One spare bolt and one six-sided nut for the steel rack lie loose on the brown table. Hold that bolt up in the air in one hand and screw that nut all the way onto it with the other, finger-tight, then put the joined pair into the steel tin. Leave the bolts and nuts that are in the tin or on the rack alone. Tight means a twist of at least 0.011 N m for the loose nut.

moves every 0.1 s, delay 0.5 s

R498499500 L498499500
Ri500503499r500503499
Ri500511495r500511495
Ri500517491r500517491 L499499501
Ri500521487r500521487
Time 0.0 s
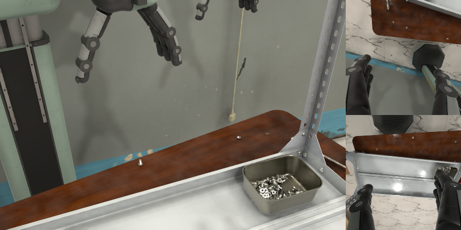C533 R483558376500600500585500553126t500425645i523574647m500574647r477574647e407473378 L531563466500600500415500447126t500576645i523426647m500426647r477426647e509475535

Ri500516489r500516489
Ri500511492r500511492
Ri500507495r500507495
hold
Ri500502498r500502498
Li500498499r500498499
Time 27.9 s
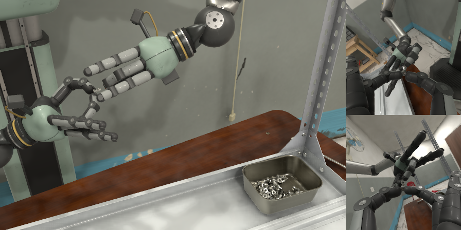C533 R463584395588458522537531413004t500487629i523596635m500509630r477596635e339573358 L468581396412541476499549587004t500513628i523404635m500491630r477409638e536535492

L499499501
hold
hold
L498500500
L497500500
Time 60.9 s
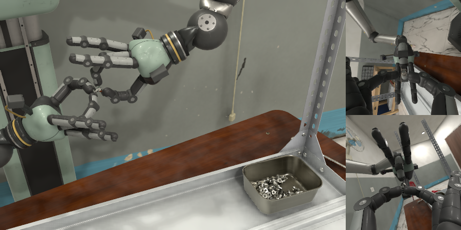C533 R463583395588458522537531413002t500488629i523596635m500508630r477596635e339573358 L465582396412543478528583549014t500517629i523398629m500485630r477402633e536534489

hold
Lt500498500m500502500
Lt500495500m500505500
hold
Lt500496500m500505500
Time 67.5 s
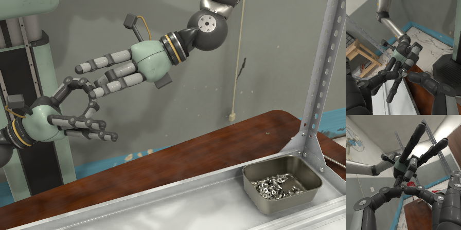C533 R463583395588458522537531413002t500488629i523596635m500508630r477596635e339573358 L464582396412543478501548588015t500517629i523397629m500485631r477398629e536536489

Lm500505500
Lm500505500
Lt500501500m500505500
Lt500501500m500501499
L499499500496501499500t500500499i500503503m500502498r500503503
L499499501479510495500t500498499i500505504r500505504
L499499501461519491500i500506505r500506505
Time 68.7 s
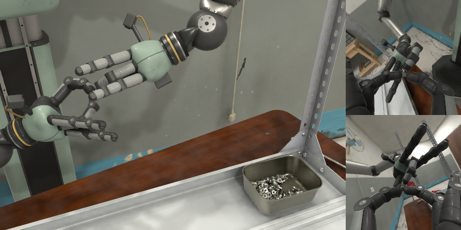C533 R463583395588458522537531413002t500488629i523596635m500508630r477596635e339573358 L464582396412542478512565575006t500514629i523401632m500490630r477401632e536535489

L499500501451524488500
L499500500452523488500e501492497
L499500501453522489500
L499499501452523489500
L499499501451524488500
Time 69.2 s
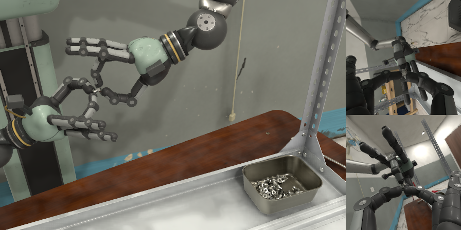C533 R463583395588458522537531413002t500488628i523596635m500508630r477596635e339573358 L464582396412542478547584473005t500514628i523405635m500490630r477405635e537532489

L499500500451523489500
L498500500451523489500e501493497
L499500500451523488500
L499499500452523488500
L499499500451524488500
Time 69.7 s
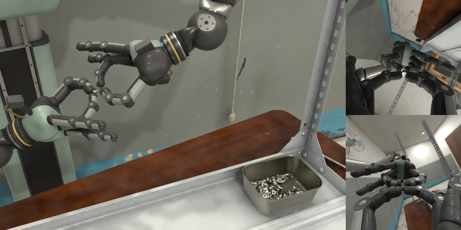C533 R463583395588458522537531413002t500488629i523596635m500508630r477596635e339573358 L464582396412542478534523409005t500513628i523405635m500490630r477405635e537529489

L499500500452523489500m500502499
L499500500452523489500
L499499500455522489500e499492496
L499499501472513493500
hold
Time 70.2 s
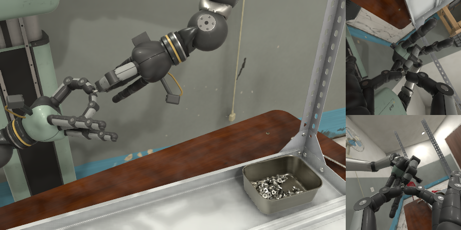C533 R463583395588458522537531413002t500488629i523596635m500508630r477596635e339573358 L465582396412542478483429432005t500513628i523405635m500490631r477405635e537525488

Lm500501500
Lt500501500m500499500
hold
Lt500502500m500498500
Lt500502500m500498500
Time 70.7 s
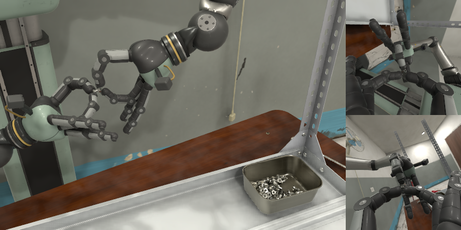C533 R463583395588458522537531413002t500488629i523596635m500508630r477596635e339573358 L465582396412542478458409493005t500513628i523405635m500490630r477405635e538523488

Lt500503500m500497500
Li500497498m500496500r500497498
Li500495496r500495496
Li500494496r500495495
L498499500503499501500r500496497
L498499500520490505500i500497498
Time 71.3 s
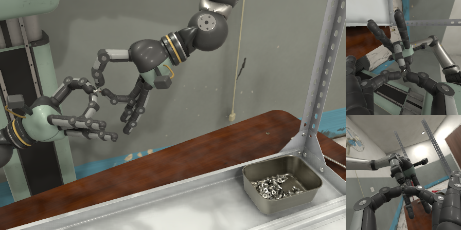C533 R463583395588458522537531413002t500488629i523596635m500508630r477596635e339573358 L465582396412542478458409493009t500515628i523405635m500488630r477405635e538523488

L499500501538481509500t500500501
L499500502547478511500r500498498
L499499501548477511500
L499499500549477511500r500499499
L498499501548477511500i500499499e500504499
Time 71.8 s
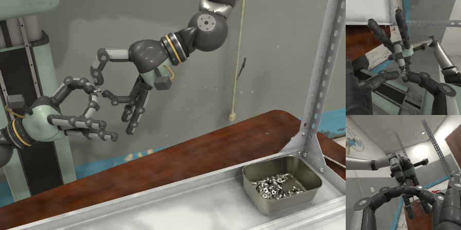C533 R463583395588458522537531413002t500488629i523596635m500508630r477596635e339573358 L464582396412542478462410479014t500517628i523398630m500485630r477400631e537524488

L498498500548477511500
L499499501548477511500
L499499501549477512500
L499499500548477511500e499504498
L498499500549476511500
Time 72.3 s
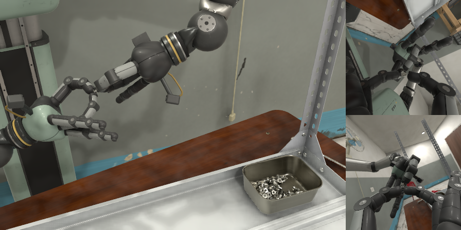C533 R463583395588458522537531413002t500488629i523596635m500508630r477596635e339573358 L464582396412542478506463407014t500517629i523398630m500485630r477398629e537527489

L498499500549476511500
L499499500548477511500
L499499500548477512500
L499499500548477512500e499505499
L499499500548477511500
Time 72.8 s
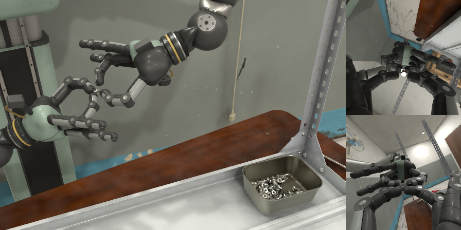C533 R463583395588458522537531413002t500488629i523596635m500508630r477596635e339572358 L464582396412543478546560435014t500517629i523399630m500485630r477398629e537530489

L499499500548477511500
L499499500549477511500
L499500501549477511500e499504498
L499500500544478510500
L499499501527486506500
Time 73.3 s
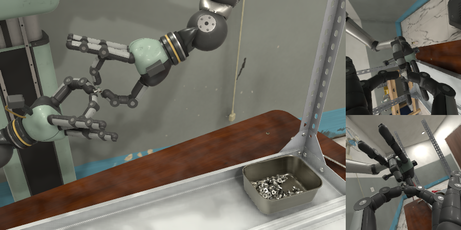C533 R463583395588458522537531413002t500488629i523596635m500508630r477596635e339573358 L464582396412542478535589530014t500517629i523399630m500485630r477398629e536533489

L498499501510495503500
hold
hold
Lt500498500m500502500
Lt500495500m500505500
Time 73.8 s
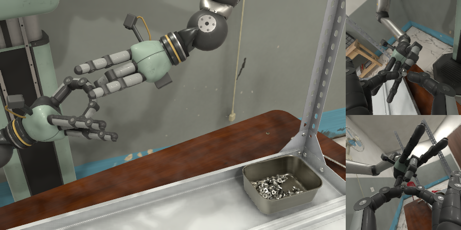C533 R463583395588458522537531413002t500488629i523596635m500508630r477596635e339573358 L464582396412543478501549587014t500517629i523399630m500485630r477398629e536536489

hold
Lt500496500m500505500
Lt500502500m500505500
Lt500501499m500501499
L499499501497502499500t500499499i500501500m500501499r500503502
L499499501480510495500t500497499i500501501m500501499r500504504
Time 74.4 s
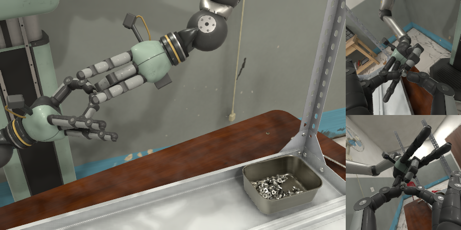C533 R463583395588458522537531413002t500488629i523596635m500508630r477596635e339573358 L464582396412542478501548588007t500513629i523399630m500489631r477398629e536536489

L499499501461519491500i500501501r500505504
L498499501452523489500r500504504
L498500501452522488500i500501500r500501501e502492499
L498500500452523488500r500498498
L499499500453523489500
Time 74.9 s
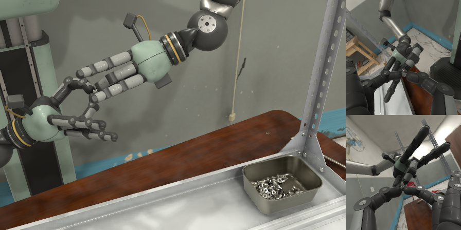C533 R463583395588458522537531413002t500488629i523596635m500508630r477596635e339573358 L464582396412542478512565575006t500513629i523401633m500490630r477400631e536536489

L499499501451523489500i500502502
L499500501452523489500r500502501
L498500501452523488500
L498500500452523488500e500492498
L499500501451523488500i500500499r500501501
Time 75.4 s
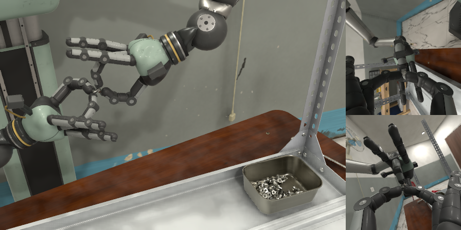C533 R463584395588458522537531413002t500488629i523596635m500508630r477596635e339573358 L464582396412542478546587483005t500513629i523402633m500490630r477402633e537532489

L499500501452523489500
L498500501452524489500i500501500
L498499500452523488500
L498500500452523489500e500493497
L499500500452523489500
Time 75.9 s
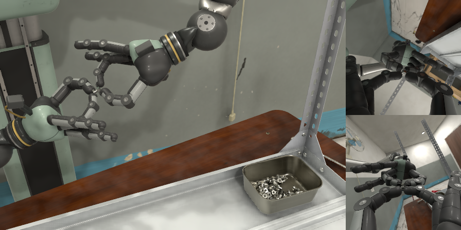C533 R463583395588458522537531413002t500488629i523596635m500508630r477596635e339573358 L464582396412542478538532413005t500513629i523405635m500490630r477405635e537529489

L499499500452523488500
L499499500451523488500
L498500500451523489500
L498500500455522490500e500494495
L499500501472514493500
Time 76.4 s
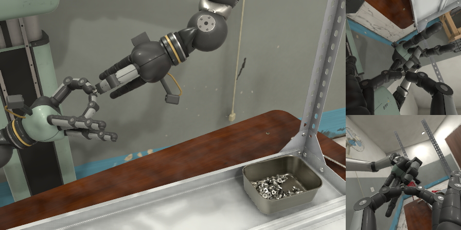C533 R463584395588458522537531413002t500488629i523596635m500508629r477596635e339573358 L464582396412542478488435425005t500512629i523405635m500490630r477405635e537526488

L499499500490504497500
Lt500499500m500501500
L498499501t500501500m500499500
hold
Lt500502500m500498500
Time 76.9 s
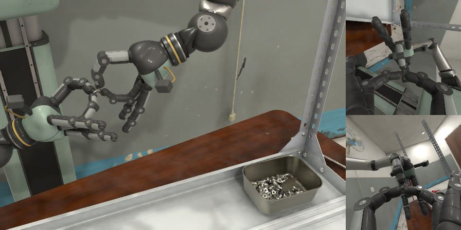C533 R463584395588458522537531413002t500488629i523596635m500508629r477596635e339573358 L464582396412542478458409493005t500512629i523405635m500490630r477405635e538523487

Lt500502500m500498500
Lt500504500m500496500
Lt500503500i500499499r500499499
Li500496497r500496497
Li500494496r500494496
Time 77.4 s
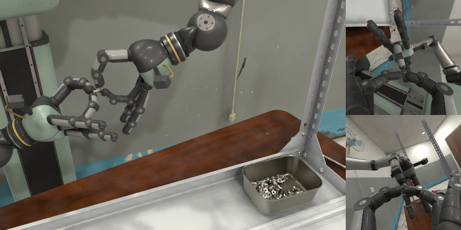C533 R463583395588458522537531413002t500488629i523596635m500508630r477596635e339573358 L464582396412542477458410493008t500514629i523405635m500488630r477405635e538523488

L499500500504499501500r500494496
L499500501521491505500i500496497r500497497
L499499501538481509500r500498498
L499499501547477511500
L499499501549477511500i500499499
L499499500549477511500e499503498
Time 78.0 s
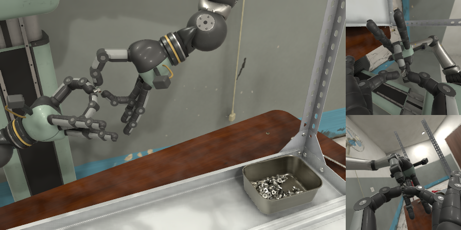C533 R463583395588458522537531413002t500488629i523596635m500508630r477596635e339573358 L464582396412542478458409492014t500516629i523400632m500485630r477400631e538523487

L499499500548477511500
L498498500548476511500
L498499501549476511500
L499499501547477511500
L499499501549477512500
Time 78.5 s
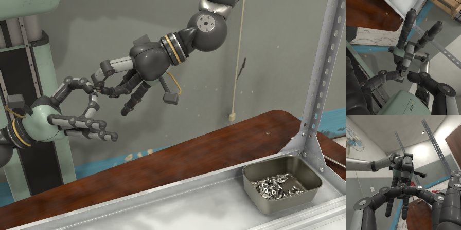C533 R463583395588458522537531413002t500488629i523596635m500508630r477596635e339573358 L464582396412542478490439421014t500517629i523398630m500485630r477398629e537526488

L499499500548477512500e500503498
L499499500547477511500
L499499500548477511500
L499499500549477511500
L499499500549477511500
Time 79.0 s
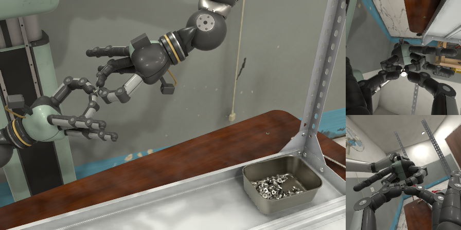C533 R463583395588458522537531413002t500488629i523596635m500508630r477596635e339573358 L464582396412542478536528411014t500517629i523397629m500485630r477398629e537530489

L499499500549477511500
L499499500547477511500
L498500500547477511500e499504499
L498500501549476511500
L499499500545478511500
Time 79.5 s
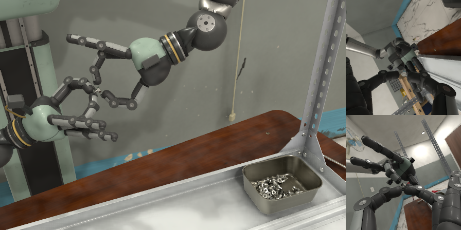C533 R463583395588458522537531413002t500488629i523596635m500508630r477596635e339573358 L464582396412543478543590501014t500517629i523397629m500485630r477398629e537533489

L499499501527487507500
L499499501509496502500
hold
L498499500500500500500
hold
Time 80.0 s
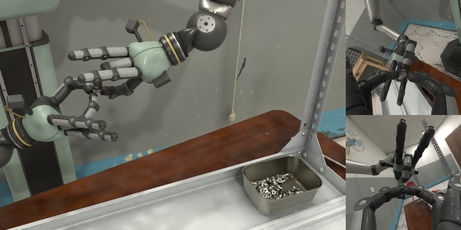C533 R463583395588458522537531413002t500488629i523596635m500508630r477596635e339573358 L464582396412543478510561579014t500517629i523397629m500485630r477398629e536536489

L499500501t500498500m500502500
Lt500495500m500505500
hold
Lt500496500m500505500
Lt500501500m500505500
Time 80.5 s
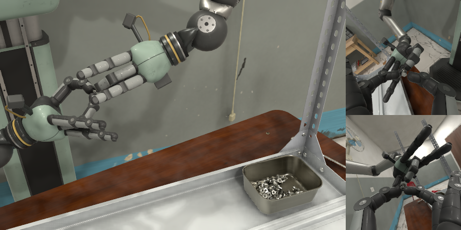C533 R463583395588458522537531413002t500488629i523596635m500508630r477596635e339573358 L464582395412542478501548588014t500517629i523397629m500485630r477398629e536536489

Lt500500499i500501501m500502499
L499499500496502499500i500503503r500503503
L498499501479510495500i500504503r500505504
L498499501461518491500t500498500m500502499
L499499501454522489500i500502502e501492499
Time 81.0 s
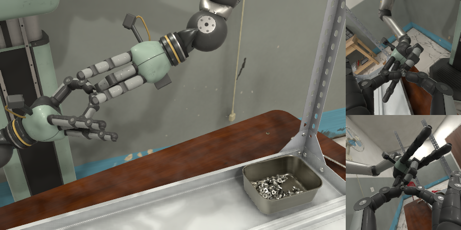C533 R463583395588458522537531413002t500488629i523596635m500508630r477596635e339573358 L464582396412542478501548588006t500513629i523397629m500490631r477398629e536536489

L499499501452523488500i500503502r500503502
L498499501452523488500
L498500501452523489500
L499500501452524489500
L499500501451524488500
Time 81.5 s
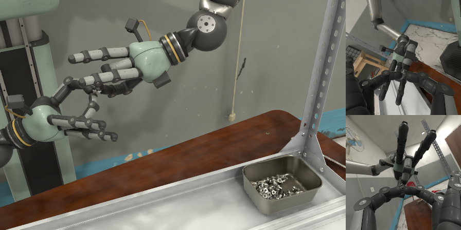C533 R463583395588458522537531413002t500488629i523596635m500508630r477596635e339573358 L464582396412542478530585543005t500513629i523401632m500490630r477403633e536534489

L498500500451523488500e501491498
L498500500452523489500
L499499501452523489500
L499500501451523488500
L498500500452523489500
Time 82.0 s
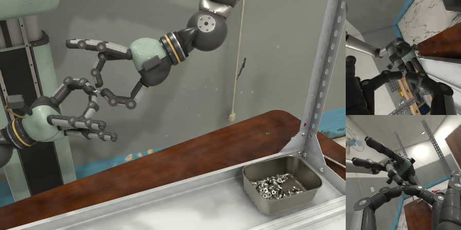C533 R463584395588458522537531413002t500488629i523596635m500508630r477596635e339573358 L464582396412542478548575454005t500513629i523405635m500491630r477405635e537532489

L498500500451524488500
L498500500452523489500e500494497
L499500500451523489500
L499499500452523488500
L498499500452523488500
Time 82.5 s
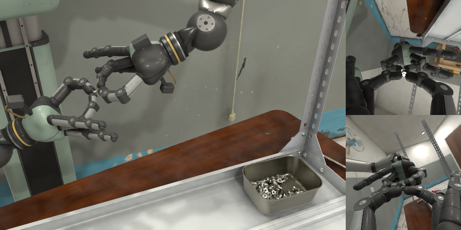C533 R463584395588458522537531413002t500488629i523596635m500508629r477596635e339573358 L464582396412542478517485403004t500513629i523405635m500490630r477405635e537528488

L498500500452523489500e500493496
L498500500455522490500
L498499500472513493500
L498500501491504498500i500500501m500501500
hold
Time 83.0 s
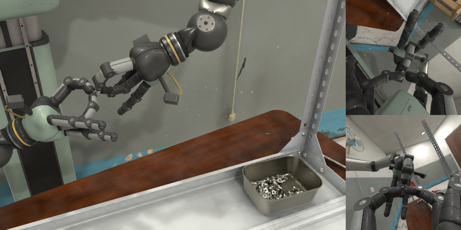C533 R463583395588458522537531413002t500488629i523596635m500508629r477596635e339573358 L464582396412542478470415456004t500513629i523405635m500490630r477405635e537525488

Lt500501500i500501500m500499500
Li500501500
L498499500t500502500i500502501m500499500
Lt500502500i500498498m500498500
Lt500504500m500496500
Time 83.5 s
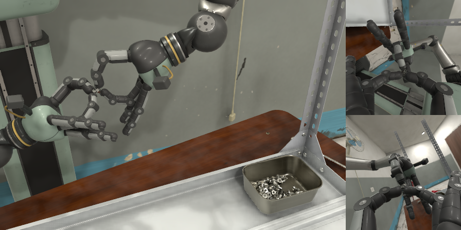C533 R463584395588458523537531413002t500488628i523596635m500508629r477596635e339573358 L464582396412542478458409493004t500513629i523403634m500490630r477405635e538523487

Lm500496500
Lt500502500i500494495r500499499
Li500491493r500496497
L499499501503498500500i500490492r500494496
L499499501520490504500r500495496
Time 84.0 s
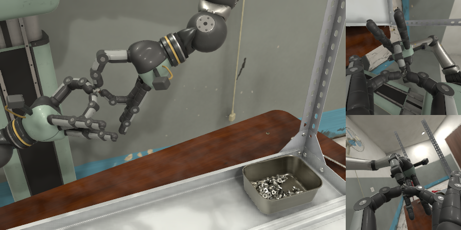C533 R463583395588458522537531413002t500488629i523596635m500508630r477596635e339573358 L464582396412542478459409493009t500515629i523409639m500488630r477405635e538523487

L499499501538482509500i500494495r500497497
L499500501546478511500i500494495
L499499501549477511500i500496496
L499499501548477511500i500497497r500499499e499503500
L499499501548476511500
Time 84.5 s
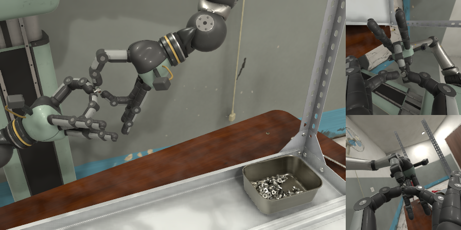C533 R463583395588458522537531413002t500488629i523596635m500508630r477596635e339573358 L464582396412543478462410478014t500517628i523403634m500485630r477399631e537524488

L499499500547477511500
L498499500549477512500
L498499500549477512500
L499499500549476511500
L499499501548477511500e499503500
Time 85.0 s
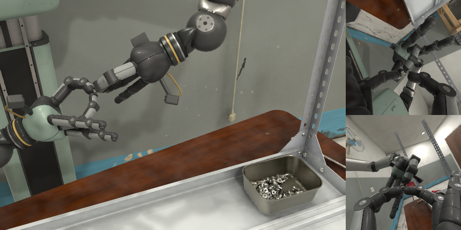C533 R463583395588458522537531413002t500488629i523596635m500508630r477596635e339573358 L464582396412543478506463407014t500517629i523398630m500485630r477398629e537527488

L499499501548477511500
L499499500548477511500
L499499500548477511500
L499499500547477511500
L499499500547477511500
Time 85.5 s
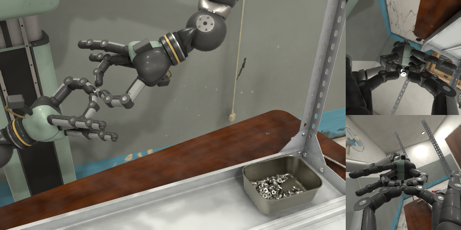C533 R463583395588458522537531413002t500488629i523596635m500508630r477596635e339573358 L464582396412542478544554428014t500517629i523398629m500485630r477398629e537530489

L499500500549477512500e499504497
L499500500548477512500
L498499500548477511500
L498499501546478510500
L499499501527487506500
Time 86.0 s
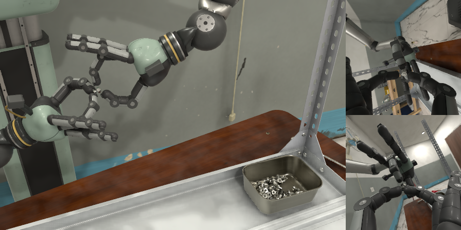C533 R463583395588458522537531413002t500488629i523596635m500508630r477596635e339573358 L464582396412543478539590520014t500517629i523398629m500485630r477398629e536534489

L499499501510495502500
hold
hold
L499500500t500498500m500502500
Lt500495500m500505500
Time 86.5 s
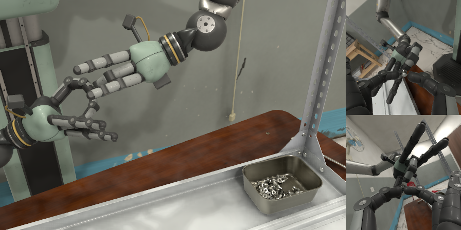C533 R463583395588458522537531413002t500488629i523596635m500508630r477596635e339573358 L464582396412542478501548588014t500517629i523398629m500485630r477398629e536536489

hold
Lt500496500m500505500
Lt500501500m500505500
Lt500501500m500501499
L498499500497502500500t500500499i500503502m500501498r500501501
L498499501480510496500t500498499i500504504m500502499r500502502
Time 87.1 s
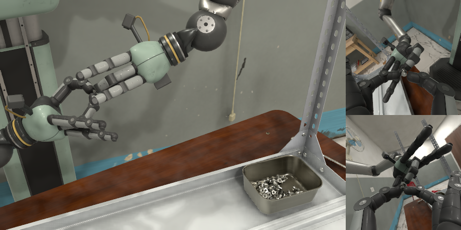C533 R463583395588458522537531413002t500488629i523596635m500508630r477596635e339573358 L464582395412543478501548588008t500514629i523398629m500489631r477398629e536536489

L499499501461518491500i500504504
L499499501453522489500i500504504r500503503e502493498
L498499501452523488500i500501501r500504503
L498499501451524488500r500505504
L498499501452523489500
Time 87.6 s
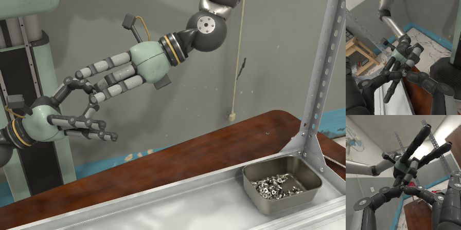C533 R463583395588458522537531413002t500488629i523596635m500508630r477596635e339573358 L464582395412542478512565575006t500514629i523400631m500490630r477399630e536536488

L499500501451523489500e501493499
L499500501452523488500
L499500501451523488500
L499500501451524488500
L499500500452523489500
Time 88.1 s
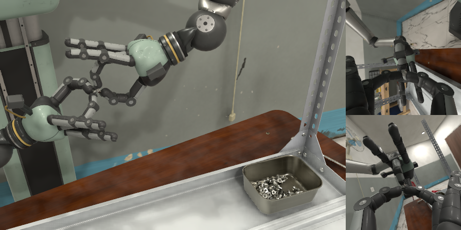C533 R463584395588458522537531413002t500488629i523596635m500508630r477596635e339573358 L464582396412542478544589494005t500514629i523402633m500491631r477404634e536533489

L498500500452523489500e501493496
L499500500452523488500m500502499
L499500501451523488500
L498500500451523489500
L498499500452523489500
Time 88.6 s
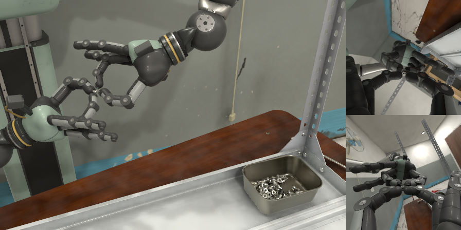C533 R463584395588458522537531413002t500488629i523596635m500508629r477596635e339573358 L464582396412542478534523409005t500513628i523402633m500491631r477405635e537530489

L499499500452523488500
L499500500451523488500e501491496
L498500500452523489500
L498499500455522489500
L498499500472514493500
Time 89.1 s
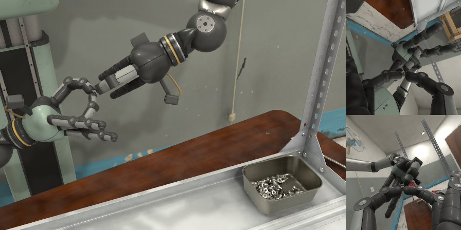C533 R463583395588458522537531413002t500488629i523596635m500508629r477596635e339573358 L464582396412542478493442419005t500513628i523402633m500490631r477405635e537527488

hold
Lm500501500
L498500501500500500500t500501500m500499500
hold
Lt500502500m500499500
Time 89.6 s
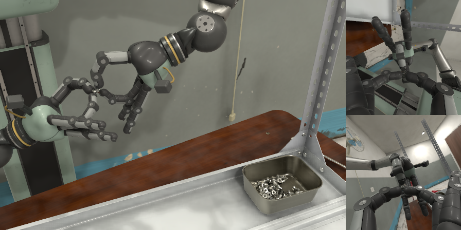C533 R463583395588458522537531413003t500488629i523596635m500508629r477596635e339572358 L464582396412542478458409492005t500513628i523402633m500490631r477405635e537523487

Lt500502500m500498500
L499499500t500504500m500496500
hold
Lt500502500i500499499m500497500r500498499
Li500497498r500496497
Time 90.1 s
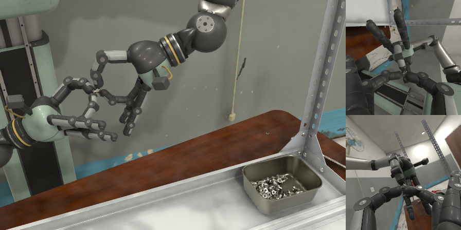C533 R463583395588458522537531413003t500488629i523596635m500508630r477596635e339572358 L464583396412542478458409493007t500514628i523402633m500489631r477405635e537523487

L499499501503498501500t500500501i500497497r500495496
L499499501520490505500i500496497r500496496
L499499501539481509500r500497497
L499499501547478510500r500498498
L499500501548477511500
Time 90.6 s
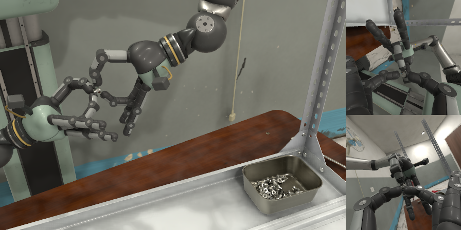C533 R463583395588458522537531413003t500488629i523596635m500508630r477596635e339572358 L464583396412542478458409492014t500517628i523401632m500485631r477402633e537523487

L498499500548477511500i500498498r500499499
L498499501548477511500e500503499
L499499501548477511500
L499498501548477511500
L499499501548477511500
